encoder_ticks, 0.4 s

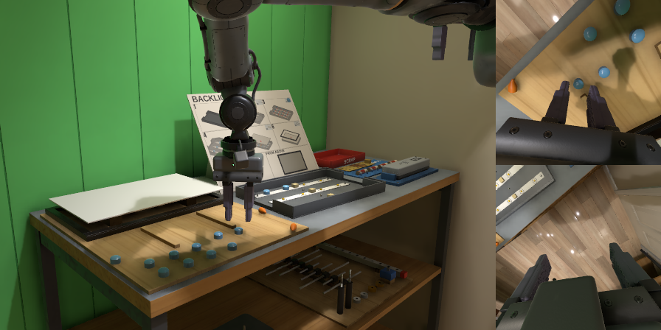R joints 149 20 -114 128 -52 43 -159, 318 -55 369, 0 0 -100, 0 -100 0, 94. L joints 79 96 -106 118 -65 -11 85, 276 494 50, 0 0 -100, 42 91 0, 30. Torso joints 602. Base. Camera -516 736 342, 93 -31 -22, -31 -95 0
3749,2271,753,3502,1454,2534,238,94,2946,3136,845,3386,1304,1921,3013,30,602,0,0,2048

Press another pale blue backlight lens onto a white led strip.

3749,2271,753,3502,1454,2534,238,94,2928,3120,831,3369,1337,1913,3006,30,602,0,0,2048
